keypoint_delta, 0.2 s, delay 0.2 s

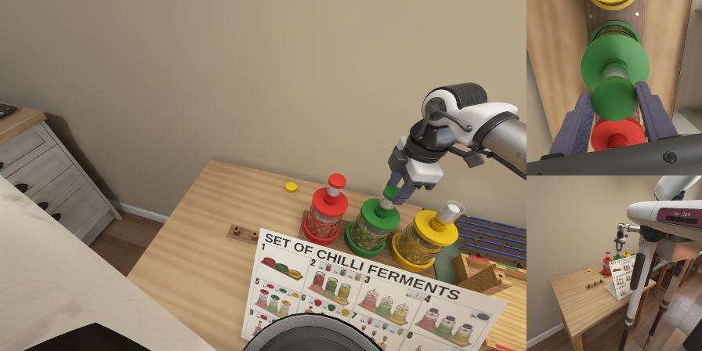R 313 417 345, 0 100 1, -12 1 -99, 42. Base. Camera 671, 0 72 69, 100 0 0

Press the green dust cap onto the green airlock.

R500501500502500515498500485 B500500500
